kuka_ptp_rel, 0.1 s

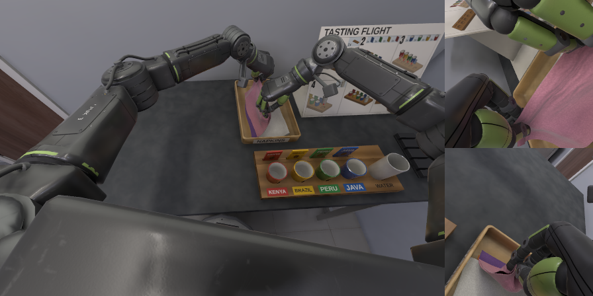R joints 79 32 -81 79 112 -71 -62, 500 -76 101, 1 0 -100, -22 98 0, 0, tips 15 57 117, 24 55 125, 3 55 123, -13 52 122, -28 55 109. L joints 78 11 -79 59 76 -46 -40, 664 -27 101, 44 9 -89, -22 98 -1, 0, tips 16 -43 124, 23 -52 126, 5 -50 125, -13 -47 122, -28 -49 109. Torso joints 437. Base. Head 10 60. Camera 91 11 539, 49 9 -87, 17 -98 0

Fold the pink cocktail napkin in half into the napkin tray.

R: PTP_REL {A1 -0.31, A2 0.27, A3 0.07, A4 -0.25, A5 -0.01, A6 -0.09, A7 -0.60}
L: PTP_REL {A1 -0.14, A2 -0.71, A3 0.00, A4 -0.86, A5 -0.07, A6 0.21, A7 -0.20}
